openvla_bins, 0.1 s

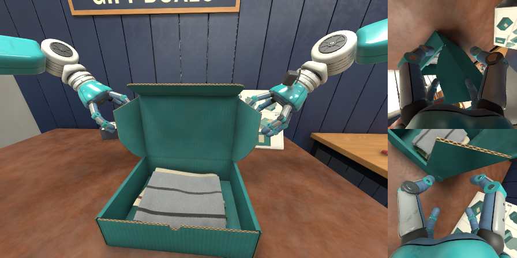R 183 -17 368, -61 71 35, 7 -39 92, 86, tips 0 -50 123, 50 0 123, 0 50 123, -49 0 123. L -222 -27 398, 62 74 26, 8 -38 92, 85, tips 0 49 123, 50 0 123, 0 -49 123, -50 0 123. Base. Head 0 22. Camera 330, 0 -93 -37

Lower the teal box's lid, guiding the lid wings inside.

128 128 128 128 128 128 175 128 128 128 128 128 128 128 128 128 128 128 128 128 129 129 128 128 128 173 128 128 128 128 128 128 128 128 128 128 128 128 128 128 128 128 128
